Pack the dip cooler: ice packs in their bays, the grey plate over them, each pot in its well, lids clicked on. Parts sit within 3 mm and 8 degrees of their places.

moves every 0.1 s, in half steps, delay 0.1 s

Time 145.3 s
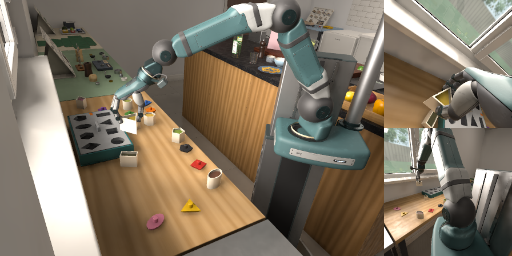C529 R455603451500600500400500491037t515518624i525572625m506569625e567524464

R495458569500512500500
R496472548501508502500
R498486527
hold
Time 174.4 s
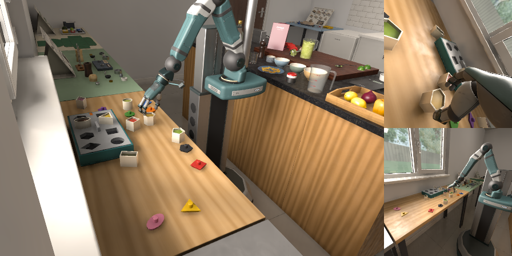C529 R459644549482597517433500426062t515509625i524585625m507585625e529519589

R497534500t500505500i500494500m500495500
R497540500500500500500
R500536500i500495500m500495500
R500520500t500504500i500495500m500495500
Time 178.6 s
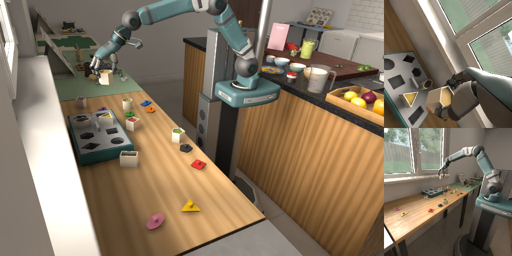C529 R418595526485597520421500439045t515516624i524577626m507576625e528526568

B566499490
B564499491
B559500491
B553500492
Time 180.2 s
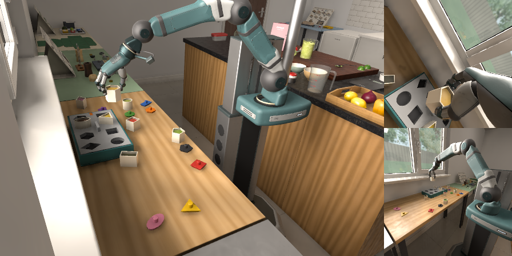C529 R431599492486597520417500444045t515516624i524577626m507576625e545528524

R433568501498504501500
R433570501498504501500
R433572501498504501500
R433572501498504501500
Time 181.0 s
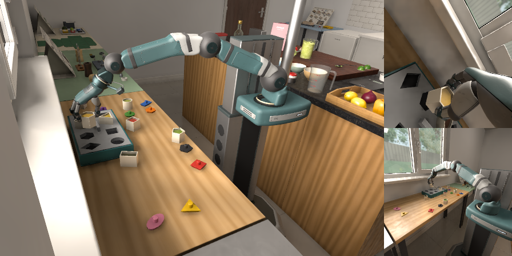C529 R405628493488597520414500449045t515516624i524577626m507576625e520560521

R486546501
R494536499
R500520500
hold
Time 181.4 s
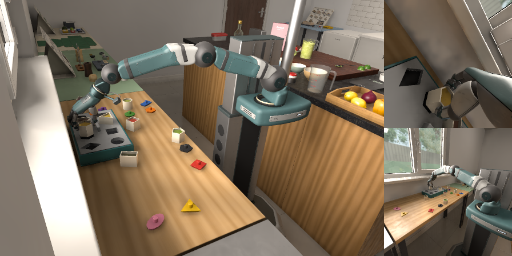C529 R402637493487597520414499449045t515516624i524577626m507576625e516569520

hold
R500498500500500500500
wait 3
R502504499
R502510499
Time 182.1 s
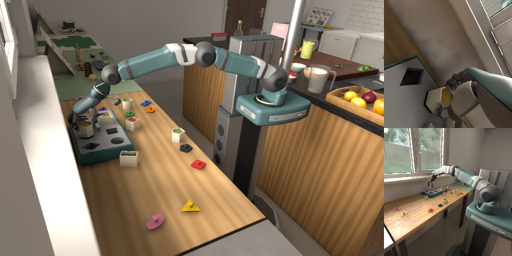C529 R402638493487597520414499449045t515516624i524577626m507576625e516569520

R502514499
R500514500
R500516500
R500516500
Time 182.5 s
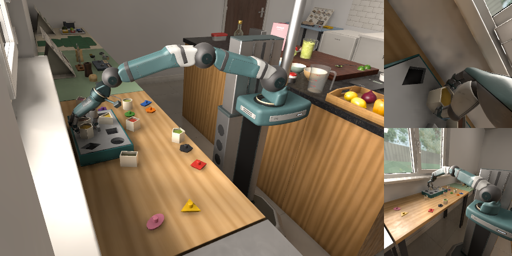C529 R402640493487597520414499449045t515516624i524577626m507576625e516570520

R500510500
hold
hold
Rt500508499i500495499m499496499
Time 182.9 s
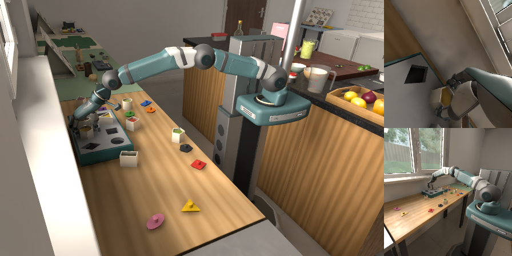C529 R402643493487597520414499449046t515515624i524577626m507576625e516571520

Rt501500500i500499500m500499500
Rt500498500i500502500m500502500
Rt500496500i500505500m500504500
Rt500494500i500508500m500508500
Ri500506500
Rt500498500i500503500
hold
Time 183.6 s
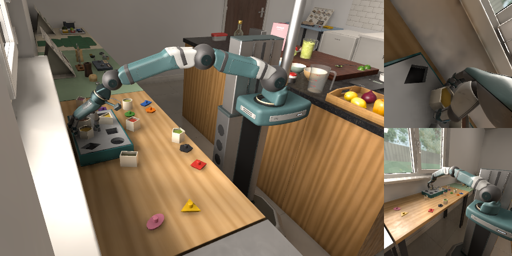C529 R402643493487597520414499449059t515509624i524584626m507583625e516571520

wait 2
R500490500
R500474500
R510452500
R527432502499500498500
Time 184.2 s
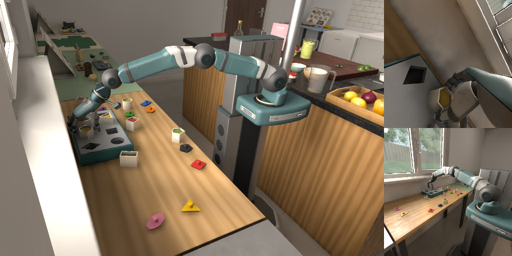C529 R402640493487597520414499449060t515509624i524584626m507584625e516570520

R545424503498502497500t500499500i500501500m500502500
R562428503495504496500
R574436504495506496500
R578438506494506495500i500501500
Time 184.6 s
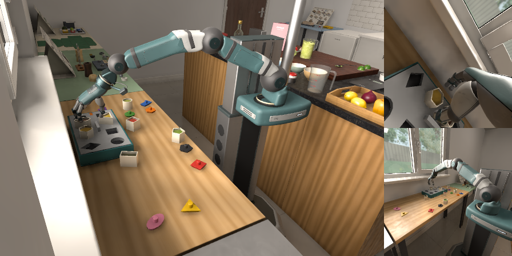C529 R411626493488598518413499451062t515509624i524585626m507586625e524552521

R579440505495506494500
R579440505495506494500
R578440503494506495500
R576442505494506495500
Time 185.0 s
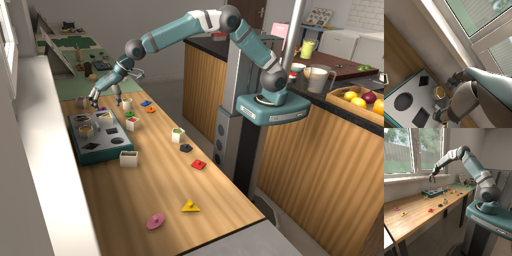C529 R428613494492599514411499455063t515508624i524586626m507586625e538534524

R564452504496504495500
R545466503498504497500
R526480501498502497500
R512492499
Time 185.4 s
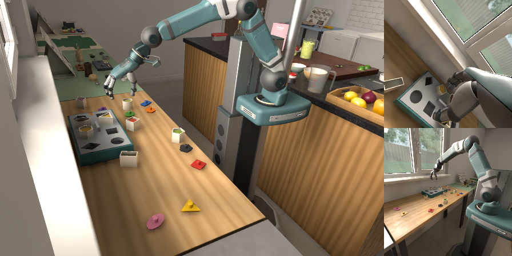C529 R442602494494599511409499458063t515508624i524586626m507586625e551524526

hold
hold
hold
B496500501
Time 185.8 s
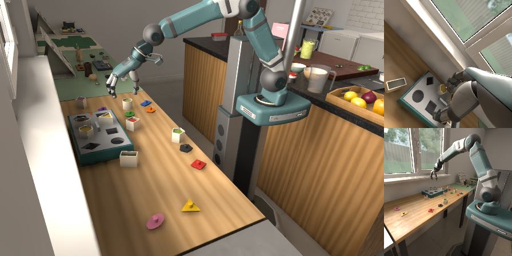C529 R443601494495599511409500458063t515508624i524586626m507586625e552523527

B484500504
B468500509
B455499513
B449499515
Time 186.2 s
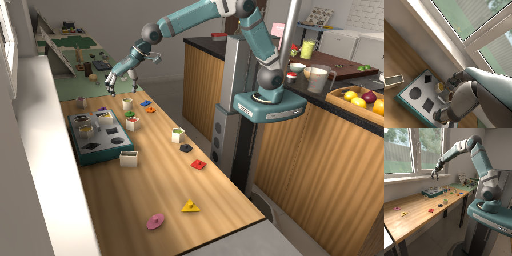C529 R440601500494599511410500457063t515508624i524586626m507586625e549523532

B451499514
B459500511
B472500508
hold
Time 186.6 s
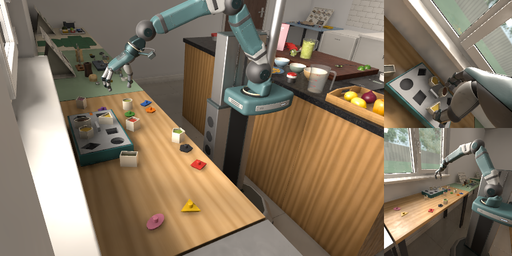C529 R434601512494599510412500453063t515508624i524586626m507586625e542523549

hold
hold
hold
hold
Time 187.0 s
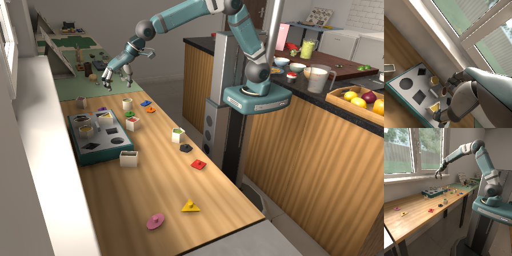C529 R434601512494599511412500453063t515508624i524586626m507586625e541523551

hold
R503502498
R516510501
R532520503
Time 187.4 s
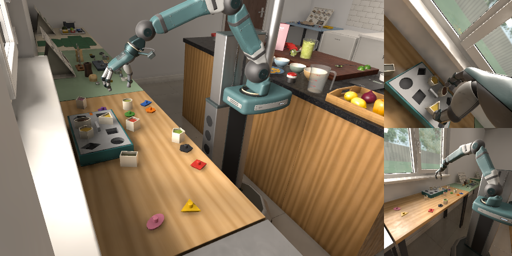C529 R434602512494599511412500453063t515508624i524586626m507586625e541523551

R556534500499500498500
R573548500498500497500
R583554500
R586556500497498500500
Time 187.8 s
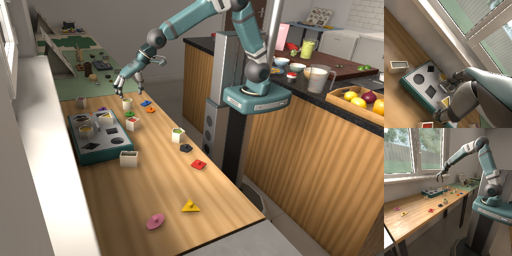C529 R447610512495599509412500452063t515508624i524586626m507586625e547520552

R587556502497498500500
R586556500498498497500
R586556500498496497500
R586556500498496497500
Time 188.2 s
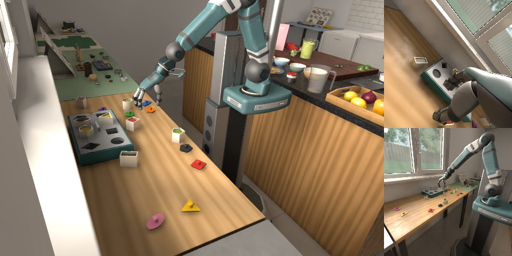C529 R465622512495600507413499451063t515508624i524586626m507586625e554516554

R586556500498496497500
R584556499498496497500
R582556498498496497500
R574554499498496497500
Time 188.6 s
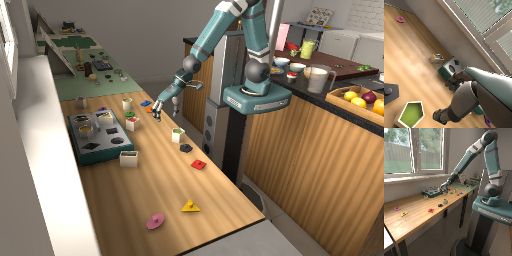C529 R483634512496600505414499448063t515508624i524586626m507586625e559515554

R556546498499496498500
R534536499
R516520498
R506506498500500497500
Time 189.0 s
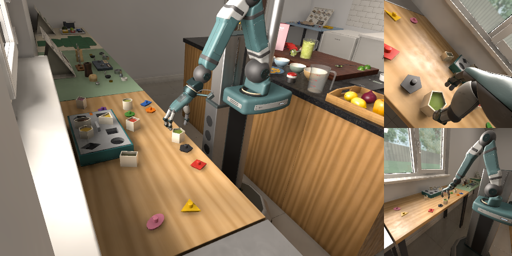C529 R494643512497600503416500446063t515508624i524586626m507586625e558515552

hold
R502500499500500500500
R500500500
hold
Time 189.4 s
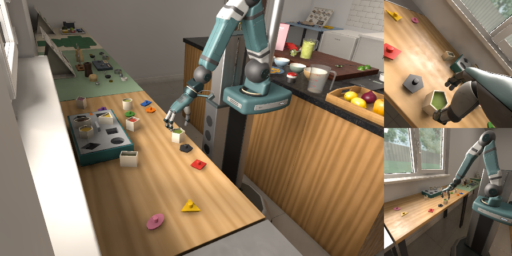C529 R494644512498600503416500446063t515508624i524586626m507586625e557516551

hold
hold
R500516500
R498532501t500505500i500496500m500495500
R497540500
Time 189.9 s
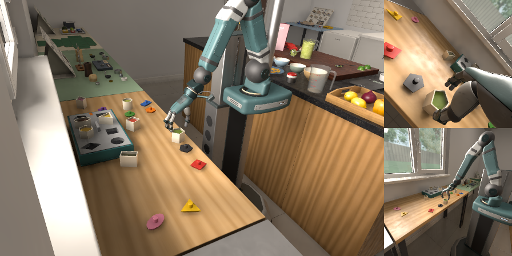C529 R494646512498600504416500446062t515508624i524586626m507586625e556516551

R497536500t500505500i500496500m500495500
R500522500t500504500i500495500m500495500
Rt500504500i500495500m500495500
Rt499504500i500495500m500495500
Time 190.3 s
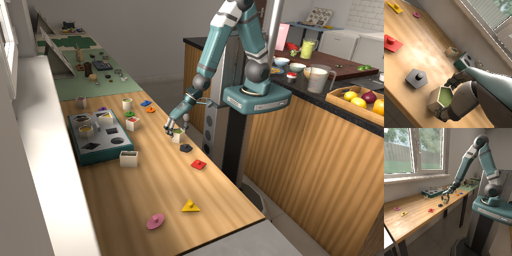C529 R494652512498600504416500446050t516514624i524580626m507579625e550519547

Rt500499500i500494500m500499500
Rt500501500i500499500m500499500
Rt500507499i499498499m500497499
Rt501515498i499495499m499494498
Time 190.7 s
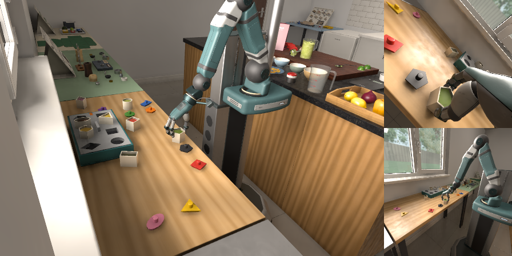C529 R494652512498600504416500446048t515514624i524577626m507577626e550519547

R500496500t501517498i499493499m499492498
R493480498
R482460496500502500500t501516498i499491499m500491498
R461438492500504500500
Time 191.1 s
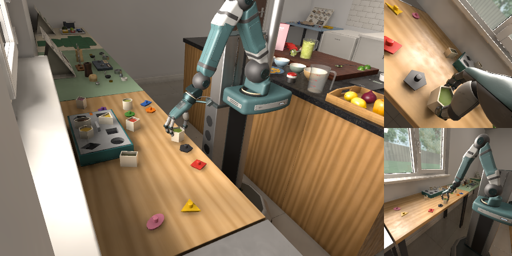C529 R493649512498600504416500446045t515517624i524577625m506577625e551519548

R442424486500504500500
R428420482500504500500t501516497
R424422483500506500500
R423424481
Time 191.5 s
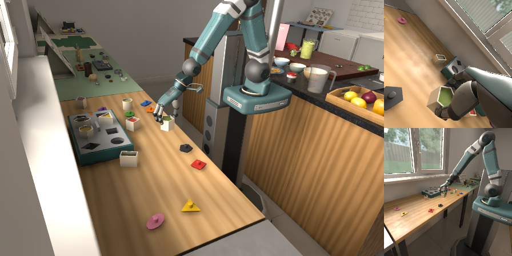C529 R480634509498600504414500449045t515516624i524576625m506576625e556516552

R423424481500504503500
R421424482500504503500
R421426482500504500500
R420426481500504500500
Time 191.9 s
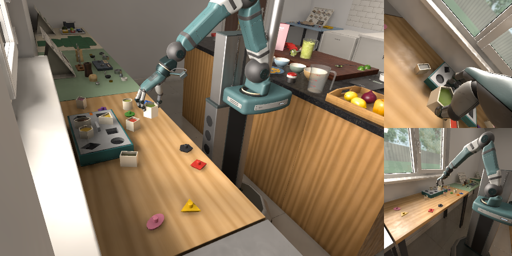C529 R463617505498600504412500452045t515516624i524576625m506576625e555516552

R421426479
R424428483500504503500
R428430485
R442444486
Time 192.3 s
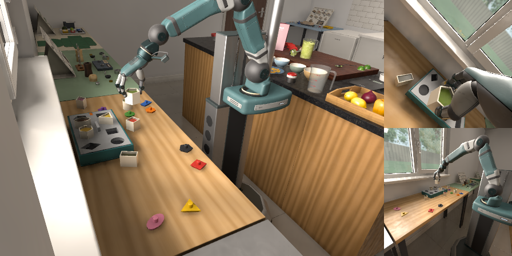C529 R447602501498600504411500454045t515516624i524576625m506576625e549519550

R462462489500502500500
R482482496
R494494499
hold
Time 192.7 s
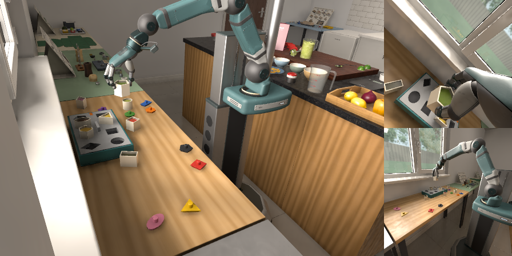C529 R439595499498600504411500455045t515516624i524576625m506576625e543522548

hold
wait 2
B497500500
B487500500
Rt500516497m501492498 B474500500
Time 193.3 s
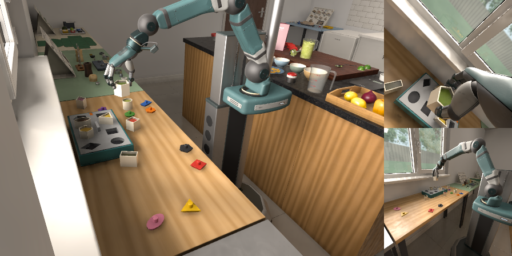C529 R439595500498600504411500455045t515516624i524576625m506576625e543522549

B461500502
B451500503
B443500502
B439500501
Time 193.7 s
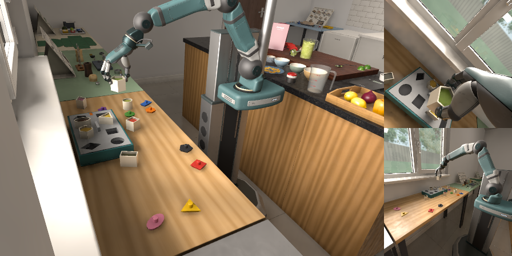C529 R432595513498600504411500455045t515516624i524576625m507576625e536522562

B437500501
B439500501
B444500500
B452500500
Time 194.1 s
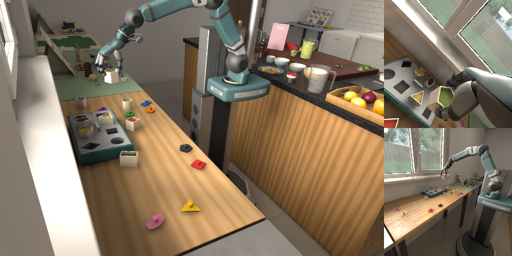C529 R420595537498600503411500455045t515516624i524576625m507576625e524522586

B463500500
B476500500
B489500500
hold
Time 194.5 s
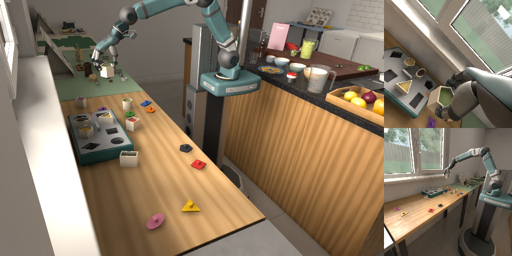C529 R412595552498600503411500455045t515516624i524576625m507576625e516522600

hold
hold
hold
R491512492 B500500500
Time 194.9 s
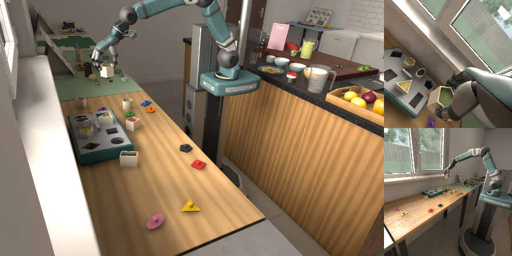C529 R412595552498600504411500455045t515516624i524576625m507576625e516522601

R479526483
R465546474500500500500
R453560468
R448568462499500498500
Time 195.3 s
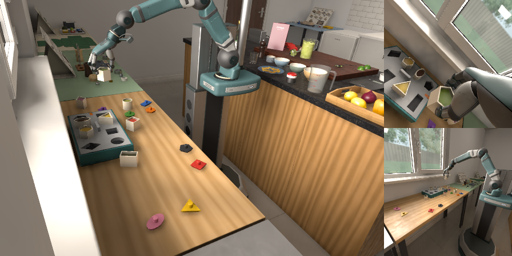C529 R408600548498600503411500455045t515516624i524576625m507576625e511526598

R446570458
R445570461498500501500t502517498
R445570461
R448570462498500501500
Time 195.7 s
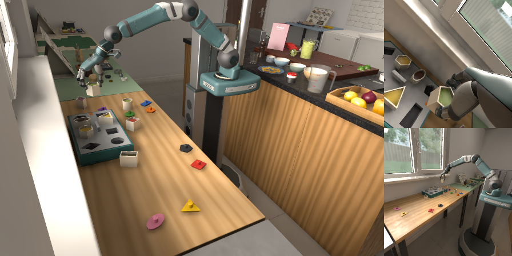C529 R396615540500600503411501455045t515516624i524576625m507576625e498539591

R449570463
R460562470498502501500
R470554477
R481542485498500501500
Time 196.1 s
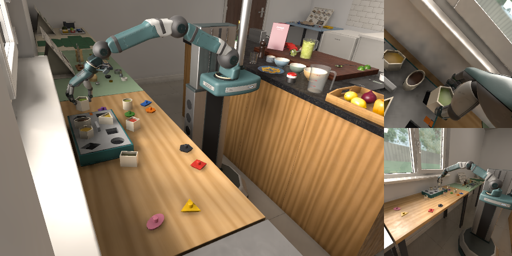C529 R386630533500600502411501455045t515516625i524576626m507576625e487557586

R488534491
R495518496
hold
R500498500498500501500
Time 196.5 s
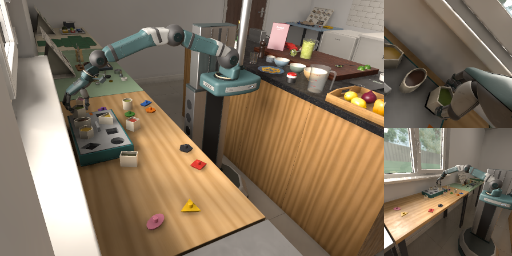C529 R383638531500600502411501455045t515516625i524576626m507576625e484564584

hold
hold
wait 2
R502506499502500499500
R500512497503498498500
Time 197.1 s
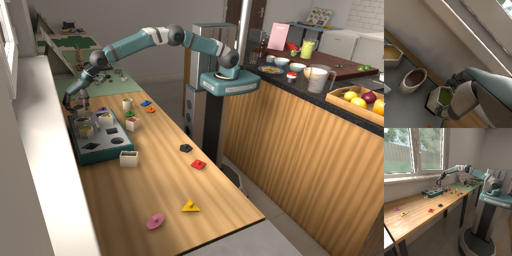C529 R383637531499600501411500455045t515516625i524576626m507576625e484564584

R500514497
R500514500
R501516502
R500518500
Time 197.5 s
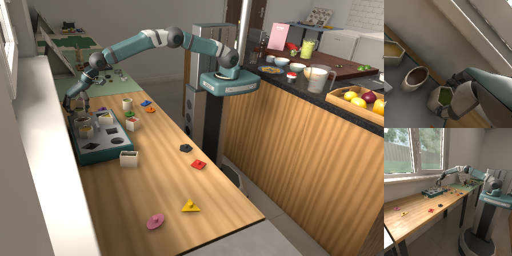C529 R383640530500600502411502454045t515516625i524576626m507576625e484566583

R500512500
hold
hold
hold
